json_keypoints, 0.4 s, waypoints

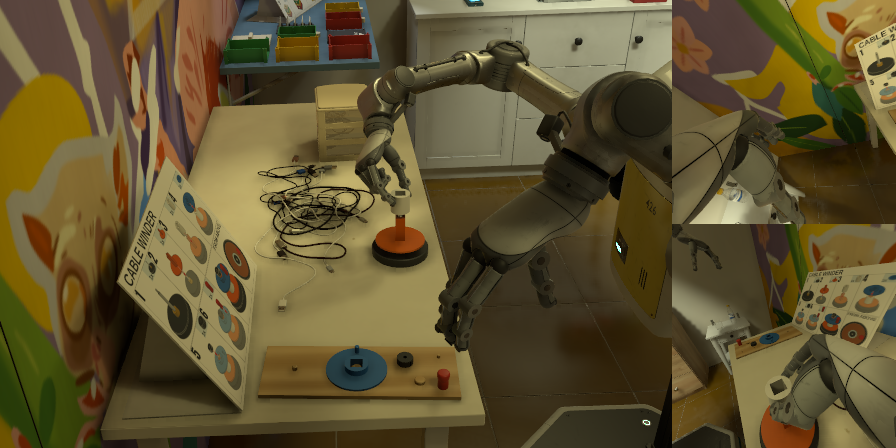R 523 -243 137, -47 49 -73, 71 71 2, 21, tips 14 24 134, 17 74 136, 7 48 68, -11 47 60. L 476 452 368, 1 0 -100, -91 -42 0, 104, tips 9 10 133, 25 -112 135, 6 -113 135, -11 -113 131. Base. Camera 636 1067 838, 1 -86 -50, -100 1 -3
{"right": {"points": [579.0, -301.3, 225.4, 508.1, -257.1, 136.8, 537.0, -228.3, 137.5], "thumb": [14.2, 24.2, 133.9], "index": [17.3, 73.9, 135.5], "middle": [6.7, 48.4, 67.7], "ring": [-10.7, 46.7, 60.3]}, "left": {"points": [475.3, 452.0, 487.8, 419.9, 425.6, 367.5, 532.0, 477.9, 368.0], "thumb": [8.8, 9.9, 133.1], "index": [24.9, -112.5, 134.8], "middle": [6.5, -112.6, 135.3], "ring": [-11.4, -113.3, 131.3]}, "base": [0.0, 0.0, 0.000]}

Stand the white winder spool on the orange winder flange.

{"right": {"points": [579.6, -300.6, 215.2, 514.0, -251.2, 126.8, 532.0, -233.3, 127.1], "thumb": [17.2, 46.0, 128.0], "index": [19.7, 52.5, 129.3], "middle": [6.7, 48.2, 67.5], "ring": [-10.6, 46.8, 60.3]}, "left": {"points": [475.4, 452.1, 487.7, 420.0, 425.6, 367.5, 532.2, 477.7, 367.9]}}
